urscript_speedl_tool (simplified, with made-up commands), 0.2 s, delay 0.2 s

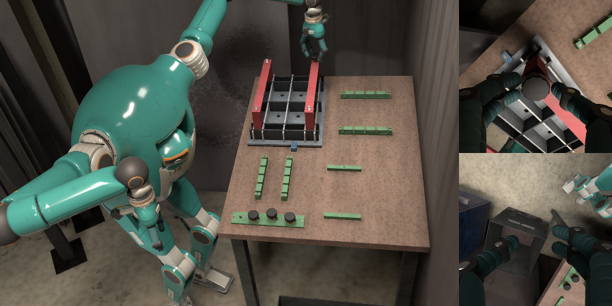R -327 1009 767, 0 100 0, -22 0 97, 39, tips 0 -29 146, 12 27 147, -12 27 147. L 158 1097 1599, 0 100 1, 60 0 -80, 37, tips 0 28 146, 12 -26 146, -12 -26 147. Base. Camera 1267, -10 69 71, 99 14 0

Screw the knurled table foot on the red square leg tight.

right: speedl(in_tool([0.000, 0.000, 0.000, 0.00, 0.00, 0.00]), a=5)
right: rq_move(175)
right: set_thumb([0.000, 0.000, 0.000])
right: set_index([0.000, 0.000, 0.000])
right: set_middle([0.000, 0.000, 0.000])
left: speedl(in_tool([0.000, 0.000, 0.002, 0.00, 0.00, 0.00]), a=5)
left: rq_move(185)
left: set_thumb([0.000, -0.010, 0.002])
left: set_index([0.000, 0.007, 0.000])
left: set_middle([0.000, 0.006, 0.000])
set_base([0.000, 0.000, 0.00])
